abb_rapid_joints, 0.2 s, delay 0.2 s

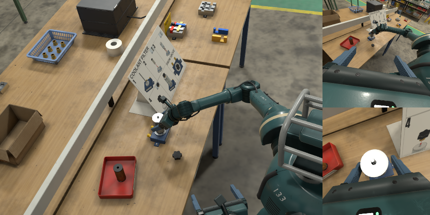R joints 32 67 -35 101 -143 63 52, 550 -462 103, 64 -26 -72, -37 -93 1, 82. L joints 68 39 -13 134 -78 85 15, 318 82 435, 28 -85 -44, -96 -29 -3, 110. Torso joints 424. Base. Camera 355 577 1390, 11 -66 -75, -99 -6 -9
T_ROB_R: MoveAbsJ [32.0,67.0,-35.2,100.9,-142.6,63.0,52.1], vmax, fine, tool0;
T_ROB_R: g_MoveTo 81.7;
T_ROB_L: MoveAbsJ [67.5,39.1,-12.9,133.5,-77.7,85.2,15.5], vmax, fine, tool0;
T_ROB_L: g_MoveTo 110.0;
Set_torso [423.7];
Set_base [0.0,0.0,0.0];

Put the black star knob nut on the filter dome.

T_ROB_R: MoveAbsJ [34.2,73.8,-33.7,112.4,-133.3,72.5,46.0], vmax, fine, tool0;
T_ROB_R: g_MoveTo 59.7;
